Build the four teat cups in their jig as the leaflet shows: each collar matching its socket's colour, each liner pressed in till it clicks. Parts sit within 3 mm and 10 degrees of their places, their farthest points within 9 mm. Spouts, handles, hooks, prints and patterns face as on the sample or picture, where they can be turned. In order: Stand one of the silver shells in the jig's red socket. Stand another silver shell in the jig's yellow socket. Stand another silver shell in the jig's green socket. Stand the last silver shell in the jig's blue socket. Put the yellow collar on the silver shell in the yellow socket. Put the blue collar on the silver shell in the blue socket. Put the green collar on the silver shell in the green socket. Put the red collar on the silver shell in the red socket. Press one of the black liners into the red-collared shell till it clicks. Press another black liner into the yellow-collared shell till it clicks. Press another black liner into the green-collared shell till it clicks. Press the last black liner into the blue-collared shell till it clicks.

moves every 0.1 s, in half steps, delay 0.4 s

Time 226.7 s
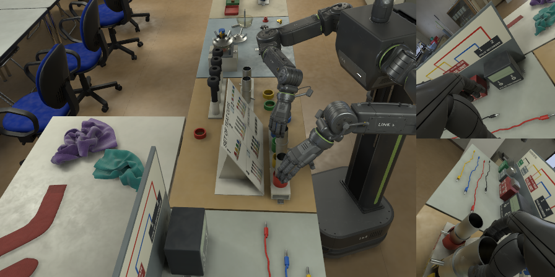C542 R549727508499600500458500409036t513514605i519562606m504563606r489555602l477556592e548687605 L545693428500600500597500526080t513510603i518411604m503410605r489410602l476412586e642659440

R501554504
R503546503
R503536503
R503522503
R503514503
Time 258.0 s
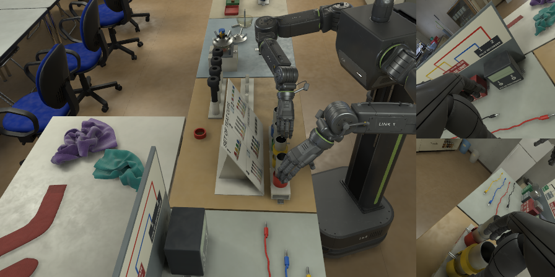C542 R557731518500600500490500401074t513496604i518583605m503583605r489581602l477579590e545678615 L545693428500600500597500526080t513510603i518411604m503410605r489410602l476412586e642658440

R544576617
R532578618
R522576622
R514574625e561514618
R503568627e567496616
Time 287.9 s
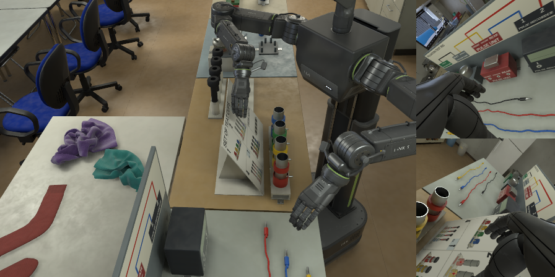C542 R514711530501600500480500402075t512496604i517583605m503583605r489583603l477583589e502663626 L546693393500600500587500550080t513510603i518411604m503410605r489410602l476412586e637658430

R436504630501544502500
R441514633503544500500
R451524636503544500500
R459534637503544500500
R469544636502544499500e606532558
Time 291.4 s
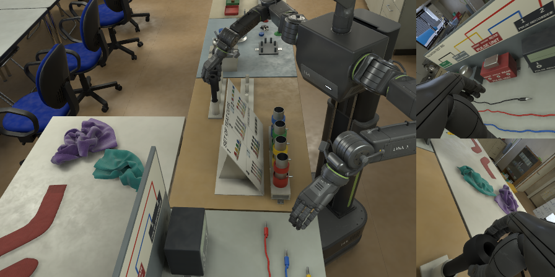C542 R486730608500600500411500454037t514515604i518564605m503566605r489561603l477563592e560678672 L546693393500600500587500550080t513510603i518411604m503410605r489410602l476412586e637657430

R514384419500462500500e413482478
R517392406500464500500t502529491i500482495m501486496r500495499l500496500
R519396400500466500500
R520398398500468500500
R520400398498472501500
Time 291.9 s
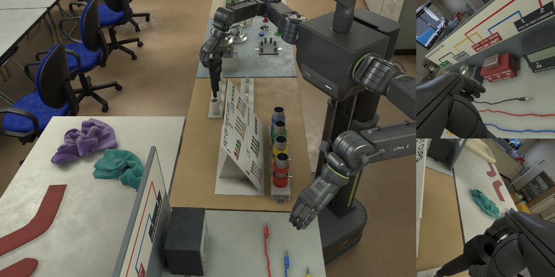C542 R486706603500600500426500432036t513516604i518563605m503566605r489561603l477562592e555676671 L546693393500600500587500550080t513510603i518411604m503410605r489410602l476412586e637657430

R522402397497474500500i499484496m500489497r501496499
R523404396497476500500
R526408393499476498500e410438421
R537418390500478500500e423428418
R550434387500480500500e441418422
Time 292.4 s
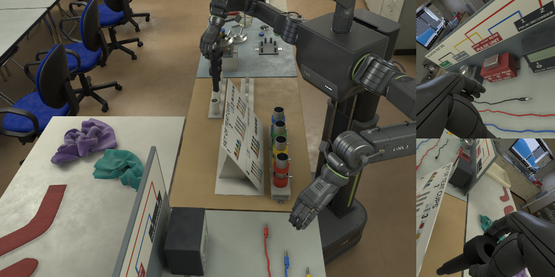C542 R489684583500600501444501417034t513516604i518561605m504564605r489558602l477559592e534670663 L546693393500600500587500550080t513510603i518411604m503410605r489410602l476412586e637658430

R565458387498484501500e459416428
R575482387498486501500e470418429
R581506387498488501500e472430428
R582524389499488498500e470442419
R582536392499490498500e468450410
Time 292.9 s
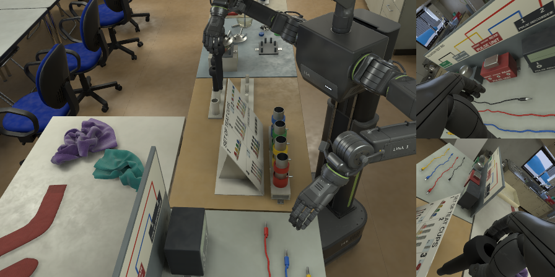C542 R495667561500600500459500409033t513517604i517561605m504563605r490558602l477559592e516657647 L546693393500600500587500550080t513510603i518411604m503410605r489410602l476412586e637658430

R582542392499490498500e469456402
R583546393497492500500e472458393
R583548393497492500500t500529490m500489497e474468379
R583548393
R583548393499494498500
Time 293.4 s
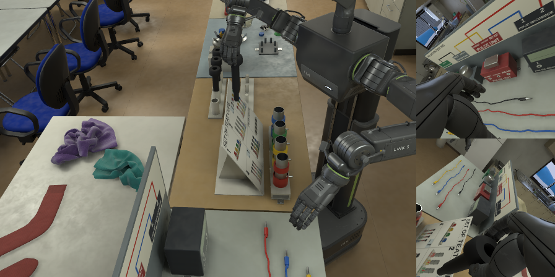C542 R510667537499600501467501406033t513517604i517561605m504563605r490558602l477559592e510642631 L546693393500600500587500550080t513510603i518411604m503410605r489410602l476412586e637658430

R582548392
R582546392
R583548393497498500500
R580546396e525492360
R570542409e528498379
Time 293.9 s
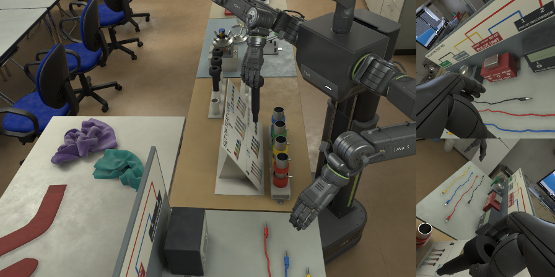C542 R527676515499600501472501404033t513517604i517561605m503563605r490558602l477559592e505635607 L546693393500600500587500550080t513510603i518411604m503410605r489410602l476412586e637658430

R557534428e528502405
R534522457
R518510480
hold
hold
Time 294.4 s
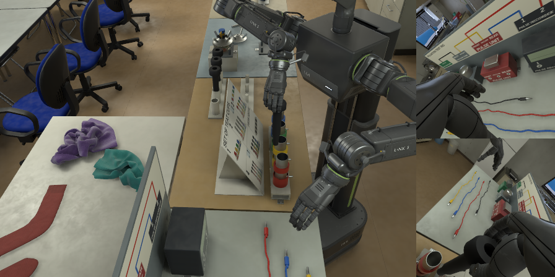C542 R543686492499600501473501404033t513517604i517561605m503563605r490558602l477559592e508632578 L546693393500600500587500550080t513510603i518411604m503410605r489410602l476412586e637658430

hold
hold
hold
hold
R499498506
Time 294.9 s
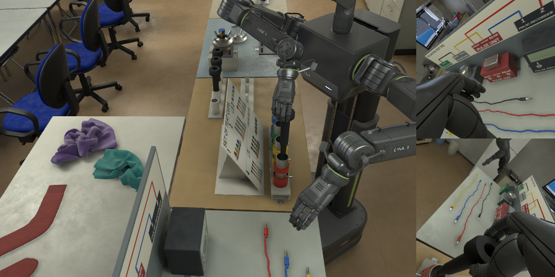C542 R547689486499600500473500404033t513517604i517561605m503563605r490558602l477559592e510632571 L546693393500600500587500550080t513510603i518411604m503410605r489410602l476412586e637658430

hold
hold
hold
hold
R504514505t501534487i500481495m500487496r500496499
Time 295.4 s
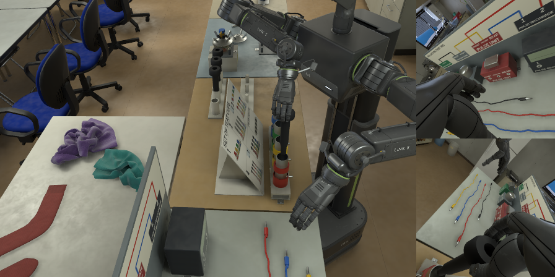C542 R547689487499600500473500404033t513517604i517561605m503563605r490558602l477559592e510632571 L546693393500600500587500550080t513510603i518411604m503410605r489410602l476412586e637658430

R504534505t501535486m500486496
R504570505i500480495
R501600504t502536486
R501624504e485558463
R501634504
R504636505
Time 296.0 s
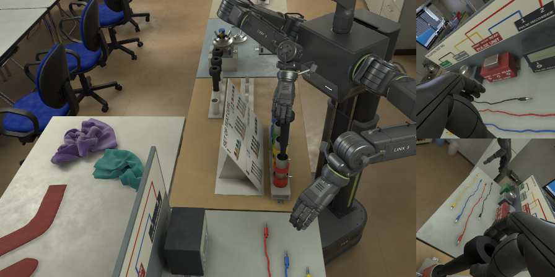C542 R547692487499600500473500404032t512517604i518561605m503563605r489558602l477559592e510633570 L547693393500600500587500550080t513510603i518411604m503410605r489410602l476412586e637658430

R502630506
R504612505e492572471
R501588504
R501562504
R501544504t503533487i499483495m500488496
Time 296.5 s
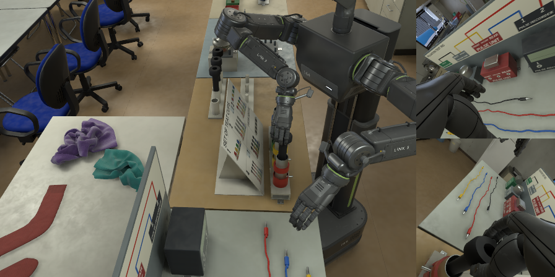C542 R547717487500600500473500404032t512517604i518560605m503563605r489558602l477559592e507645564 L546693393500600500587500550080t513510603i518411604m503410605r489410602l476412586e637657430

R501532504t503536486i499482495
R501526504t502530490i500485496m501490497r500497499
R501522504501500502500t502529491i500485496m501490497
R501526504t503533489i499483496m501488497
R501530504t505537487i498480495r501495499
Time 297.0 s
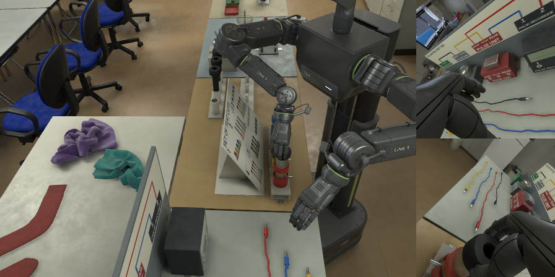C542 R547733487499600500473500404036t511514605i518562606m502563605r489559602l477559592e505657559 L546693393500600500587500550080t513510603i518411604m503410605r489410602l476412586e637658430

R502532506t505540484i498478494m501487497
hold
R502530506504500499500
R502516506t506541485
R502502506
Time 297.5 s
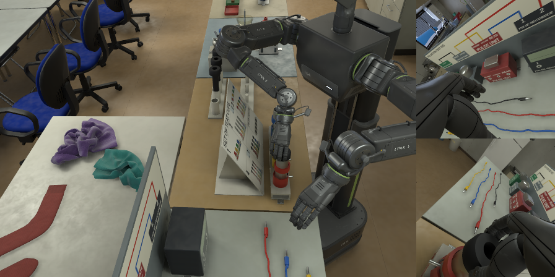C542 R547734486498600498473498404039t511512604i519563605m502564605r489560602l477559592e505659559 L547693393500600500587500550080t513510603i518411604m503410605r489410602l476412586e637658430

R502492506
R502486506
R502486506
Re501484502
hold
Rt502542485i498474493m502484496
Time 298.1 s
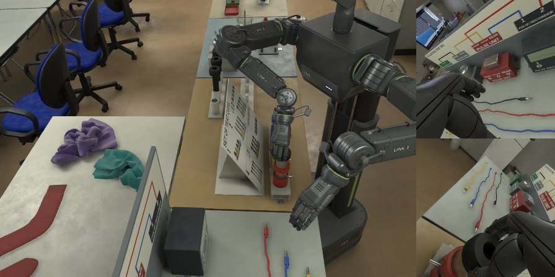C542 R547734486498600499473499404042t512511604i519565605m502566605r489560602l477559592e505659559 L546694393500600500587500550080t513510603i518411604m503410605r489410602l476412586e637658430

hold
hold
R501504504t500524496i499486498m501492499r500498499
R501508504t500501500i500499500m500499500r500500501
Rt501500500i500501500m500501500r500501500l500501500
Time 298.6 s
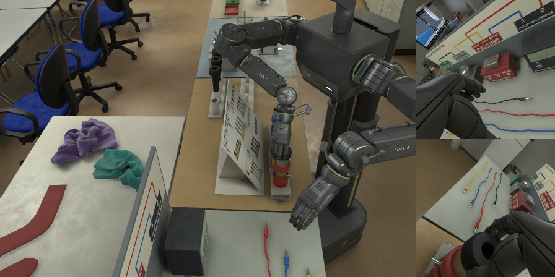C542 R547733487499600499473499404044t513510605i519567606m502567605r489559602l477559592e505657559 L547693393500600500587500550080t513510603i518411604m503410605r489410602l476412586e637658430

R503496503t501500500i500502500m500502500r500502500l500502500
R503468503502502499500t500500499i500502500m500502500r500502499l500503500
R498438507t500499500i500502500m500502500r500503500l500504500
R479420528500506500500t500493499i499507499m501508499r500512500l500513500
R456416554500506500500t499489499i499512499m501512499r501516500l500518498e482436576
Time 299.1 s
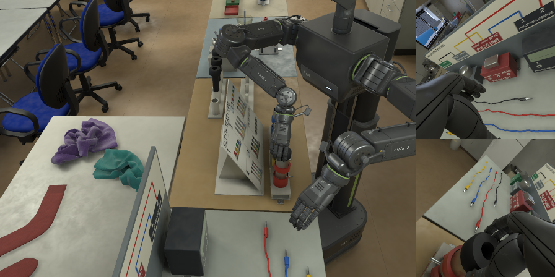C542 R547734487499600500473499404049t513507605i519569606m502568606r489560603l477559592e505658559 L546693393500600500587500550080t513510603i518411604m503410605r489410602l476412586e637658430

R435430579500508500500t499489500i499512500m501513500r501517500l500518496e474444607
R421444596500508500500t499494500m501507500r500511499e473454628
R414458604500508500500i499501500m501502500e476470641
R411464606500508500500t500501500e484480648
R411468606502508499500m500499500r500501500e493488653
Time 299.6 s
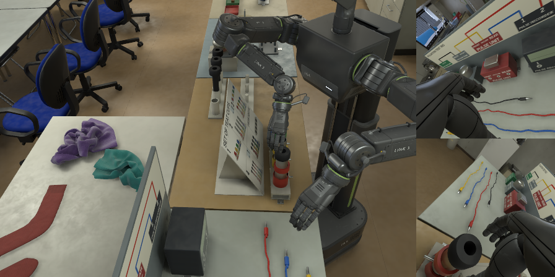C542 R543722491499600500470500404068t513499604i518579605m502579605r489575603l476576591e504651565 L547693393500600500587500550080t513510603i518411604m503410605r489410602l476412586e637658430

R411470606502508499500e503496655
R412472608502508499500e514504656
R412472611500510500500e527508656
R413474612500508500500e538520650
R416476615501508502500
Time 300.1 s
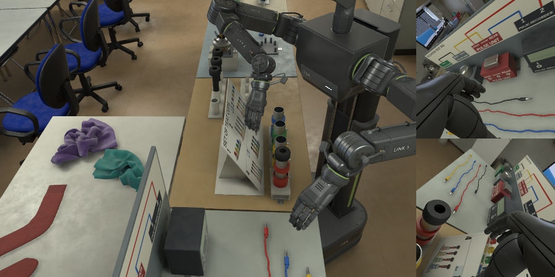C542 R524712514499600500465500406074t512496604i517583605m503583605r489583602l476583588e500644600 L546693393500600500587500550080t513510603i518411604m503410605r489410602l476412586e637658430

R424480619503508500500
R431486624502508499500
R439492627502508499500
R447498634500508500500
R456502636501508502500
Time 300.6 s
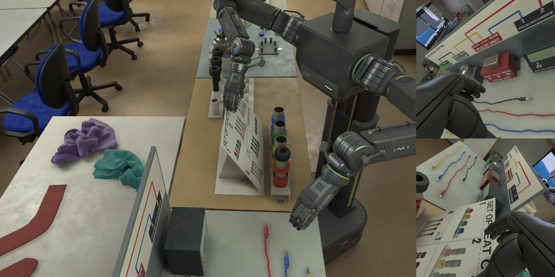C542 R506707536499600500459499409074t512496604i517583605m503583605r489583602l476583588e507648631 L546693393500600500587500550080t513510603i518411604m503410605r489410602l476412586e637658430

R465506640501510502500
R472512639503510500500
R476520641503508500500
R480528640502508499500
R485532639502508499500
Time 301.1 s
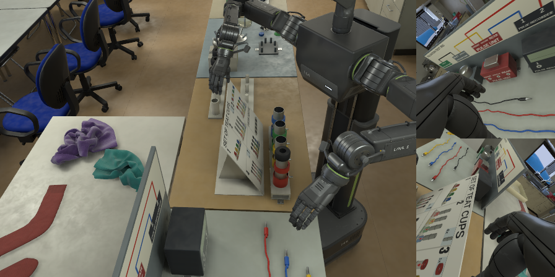C542 R496706560500600499455499411074t512496604i517583605m503583605r489583602l476583588e520663652 L546693393500600500587500550080t513510603i518411604m503410605r489410602l476412586e637658430

R487536639502508499500e612560533
R490538640503508500500e607532526
R490540640504508499500e597516521
R489540641504510499500e590500519
R489542641504510499500
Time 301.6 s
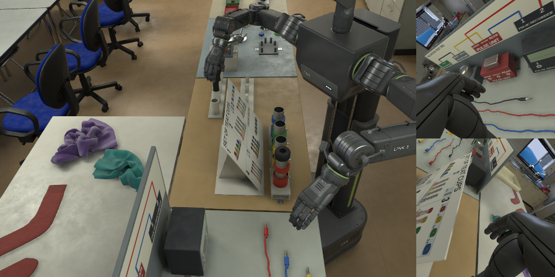C542 R492710587500600499449499414074t512496604i517583605m503583605r489583602l476583588e543684666 L546693393500600500587500550080t513510603i518411604m503410605r489410602l476412586e637658430

R488542637503510500500
R491540618e549492506
R493534596502506499500e536484506
R497522562
hold
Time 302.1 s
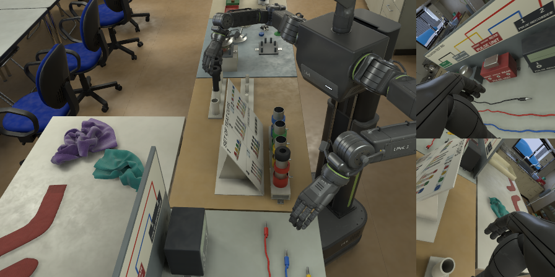C542 R489718615500600499444500417074t512496604i517583605m503583605r489583602l476583588e563688670 L546693393500600500587500550080t513510603i518411604m503410605r489410602l476412586e637657430

hold
hold
R504500502501500502500
hold
hold
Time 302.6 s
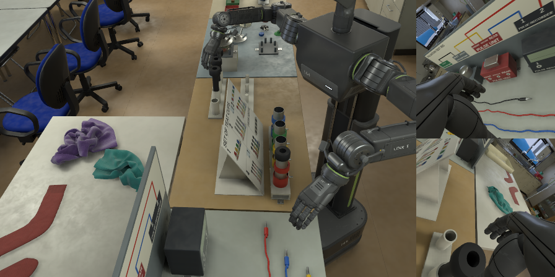C542 R488724630501600500442500419074t512496604i517583605m503583605r489583602l476583588e570687671 L546693393500600500587500550080t513510603i518411604m503410605r489410602l476412586e637657430

R501498502
R500510500t500507500i500494500m500495500r500494500l500499501
R502532499t500513500i500489500m500489500r500488500l500494503
R502548499t500513500i500488500m500488500r500488500l501492503
R502552499t500513500i500488500m500488500r500488500l501489503
R503544500t500512500i500488500m500488500r500488500l500490501
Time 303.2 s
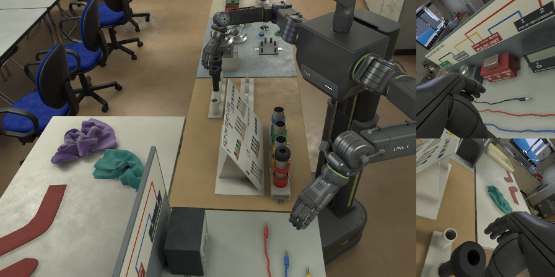C542 R488724630500600500442500419074t512496604i517583605m503583605r489583602l476583588e570687671 L546693393500600500587500550080t513510603i518411604m503410605r489410602l476412586e637658430

R503530500t500501500i501500500m500488500r500488500l500488500
R501522502t500508500i500498500m500500499r500498500l500495500
Rt501520497i499493499m501498498r500502500
Rt502532493i499486498m501496498r500504500
Rt501530493i499485498m501492499r501498500
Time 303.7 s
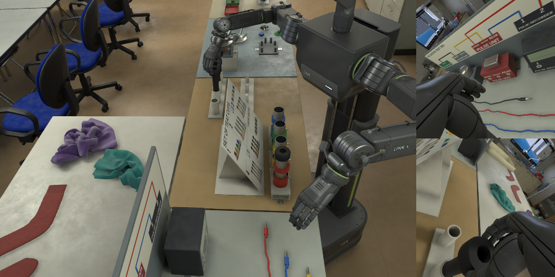C542 R488731630500600500442500419048t513508604i518569605m503568606r489566602l477571592e570687671 L546693393500600500587500550080t513510603i518411604m503410605r489410602l476412586e637657430

Rt501529492i499482497m500489498r501495499l500498500
Ri499481497m500488498r501494499l500497500
Rr500494499
hold
R503492503e502506499
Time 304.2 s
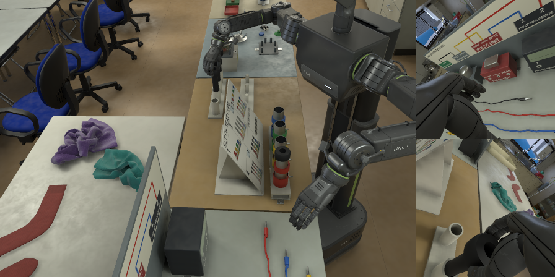C542 R488734630500600500442500419042t513514604i518569605m503569605r489565602l477566592e570687671 L546693393500600500587500550080t513510603i518411604m503410605r489410602l476412586e637657430

R503478503500498500500e502506499
R501452502500494500500r501496499
R501424502500488500500
R503398497500484500500e485464507
R508380491500482500500e485442510
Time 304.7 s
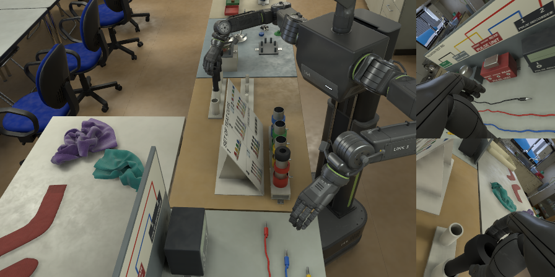C542 R488734630500600500442500419036t513516604i517566605m503565605r489561602l477563592e570687671 L546693393500600500587500550080t513510603i518411604m503410605r489410602l476412586e637657430

R520376474500480500500e488424510
R536382450500480500500e494420508
R551396427499478498500e501420504 Le500500500
R562408411499478498500e501426502
R568416403499478498500e500434500
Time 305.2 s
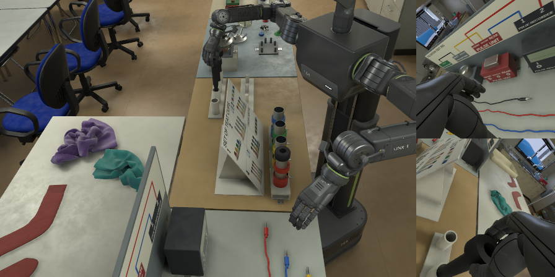C542 R488719630500600500448500414035t513517604i517565605m503564605r490560602l477563592e568683672 L546693393500600500587500550080t513510603i518411604m503410605r489410602l476412586e637657430

R570420399499478498500e490444498
R571422398499480498500e479450494
R570424396499478498500t500524493i501485496m500494498r500497500e468462495
R567426396497478500500e447478492
R565430393497478500500e413500486
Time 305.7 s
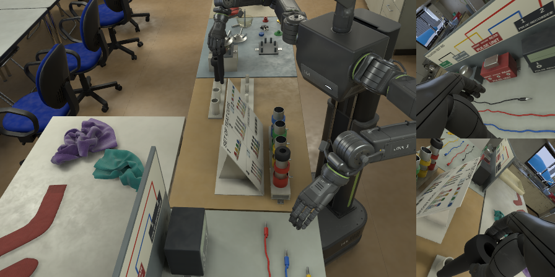C542 R499695614500600501463501407034t513517604i517565605m503564605r490560602l477563592e567665673 L546693393500600500587500550080t513510603i518411604m503410605r489410602l476412586e637657430

R556438385497480500500i500486497r500499500e378512473
R544448376499480498500e337524452
R533462373499480498500
R527476375497480497500
R527486378496480498500e340524393 Le501500502
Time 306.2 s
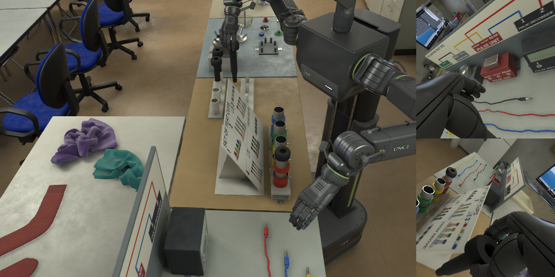C542 R511682595500600501476501403034t512517604i518564605m503564604r490560602l477563592e559661671 L546693393500600500587500550080t513510603i518411604m503410605r489410602l476412586e637658430

R535496376497480500500e366502387
R543502372498480501500e389474384
R554512370498480501500e408460384
R560520371500480500500t503524493m500493499r500498499e425446386
R566526376500480500500e437446381
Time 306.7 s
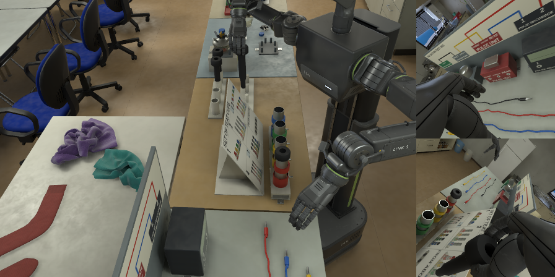C542 R517674569501600501489501401034t511518604i518564605m503564604r489560602l477563592e525667657 L546693393500600500587500550080t513510603i518411604m503410605r489410602l476412586e637658430

R570532381498480501500e444456375
R575534387498478501500e451470364
R578538387497478500500t503524493r500497499e459482358
R579540389497478500500e469488352
R576540394497480500500e482492357
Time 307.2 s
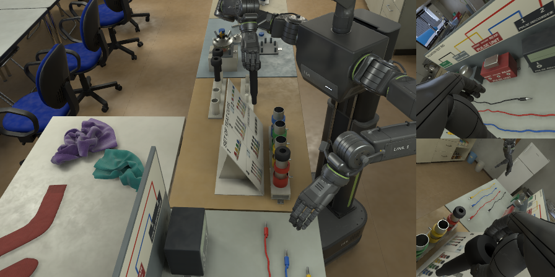C542 R527677543501600501504501400034t512518604i518564605m503564605r489560602l477563592e505659632 L546693393500600500587500550080t513510603i518411604m503410605r489410602l476412586e637658430

R567538409497482500500
R554530430497486500500
R533520458
hold
hold
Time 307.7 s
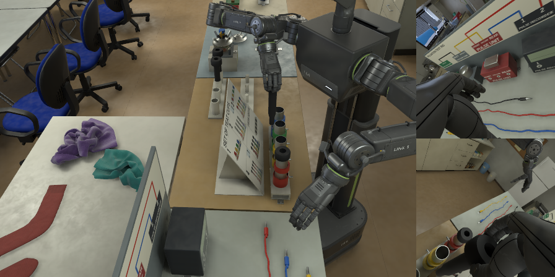C542 R544685517500600501520501402034t512518604i518564605m503564605r489560601l477563592e497654598 L546693393500600500587500550080t513510603i518411604m503410605r489410602l476412586e637657430

R500500503499500498500
hold
hold
R501508504498500501500t504530489i499483496m500492498
R504524507494500502500t504531489i499482496m500491498
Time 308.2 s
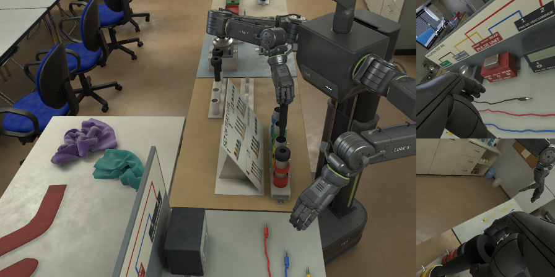C542 R549689509500600501525501403034t512518604i518564605m503564605r489560601l477563592e497655590 L546693393500600500587500550080t513510603i518411604m503410605r489410602l476412586e637657430

R503554510493500504500t504535486i499477494m500486497r501496500l500495500
R502588509
R501616507r500495499
R501630504
R503634503
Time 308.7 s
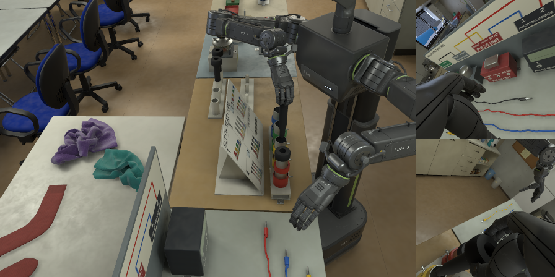C542 R549690509500600500525500403033t513518604i518564605m503564605r489560601l477563592e496656591 L547693393500600500587500550080t513510603i518411604m503410605r489410602l476412586e637657430

R503634503e500582500
R504620505t503536485e504574499
R504600505
R502572506
R501552504
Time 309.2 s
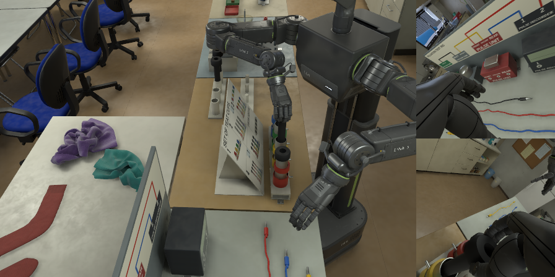C542 R549715510499600497525498403031t514518604i518562605m503561605r489557601l477558592e495673591 L546693393500600500587500550080t513510603i518411604m503410605r489410602l476412586e637657430

R500536503
R501528502t501537485m501487496r501497500
R501522502
R501526504
R500530503t502539484i499478494m501487496r502495499
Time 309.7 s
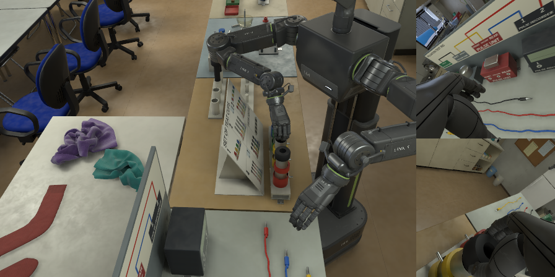C542 R549732510499600497525498403034t515517604i518563605m502563606r488558601l477558592e496682592 L546693393500600500587500550080t513510603i518411604m503410605r489410602l476412586e637657430

R500530503
R501532504
R501530504
R501520504
R501506504
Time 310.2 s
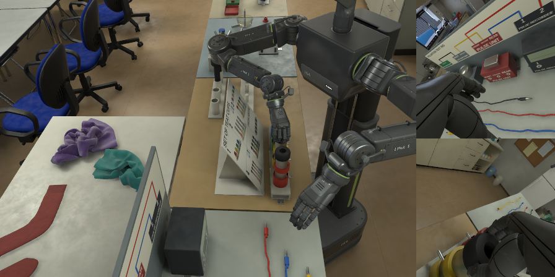C542 R549734510498600496525497403037t515515605i518564605m502564605r488558602l477558592e496685592 L547693393500600500587500550080t513510603i518411604m503410605r489410602l476412586e637657430

R501494504
R501488504
R502486506
hold
Rt501539486i497477494r502496499
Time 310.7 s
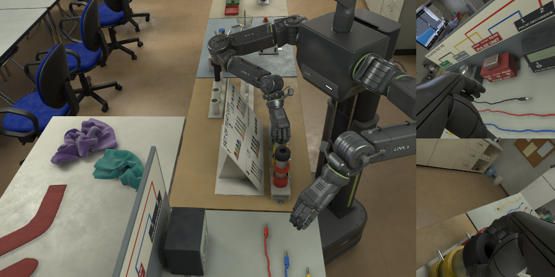C542 R549735510498600496525497403039t516513604i519565605m502565605r488558602l477558592e496685592 L547693393500600500587500550080t513510603i518411604m503410605r489410602l476412586e637657430

Rt501542483i497475493r502495499
hold
hold
R500504503t500532491i498482496m502488497r501497499
R501508502t500510499i499494500m501496500r500499500
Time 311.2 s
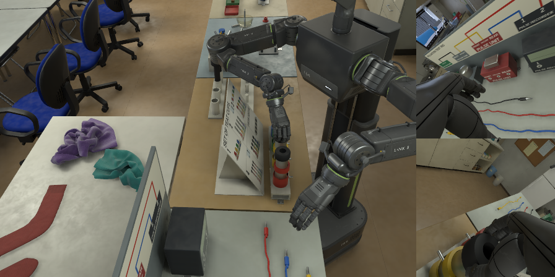C542 R549733510499600497525497403042t516512605i520567606m502567606r488558602l477558592e496684592 L546693393500600500587500550080t513510603i518411604m503410605r489410602l476412586e637657430

Rt500499500i500501500m499500500r500501500l500501500
R503496503500502500500m500501500l500502500
R501468504502504499500t499499500i500501500m500501500r500502500l500503500
R494440505502510499500t499499500i500501500m500502500r500503500l500503500
R467420514500514500500t499495499i499505500m500505499r500508500l500508500
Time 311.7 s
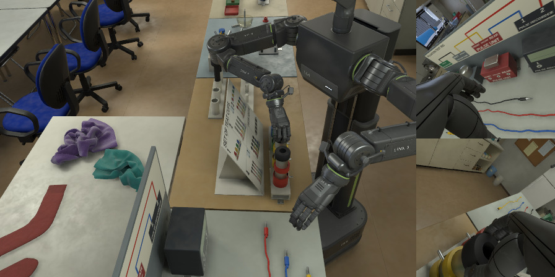C542 R549734510499600497525497403045t517510605i520568606m502568606r487559602l477558592e496684592 L546693393500600500587500550080t513510603i518411604m503410605r489410602l476412586e637657430

R436418526500520500500t498491499i498511499m501510499r501515500l500515499e493432560
R407430545500522500500t497488499i498515499m501513499r502517500l500517498e499438594
R392442560500524500500t497491500i499510500m501510500r502515500l500513497
R386454572500524500500i500504500m501504500
R389460583502524499500i500498500m501500500l500504498
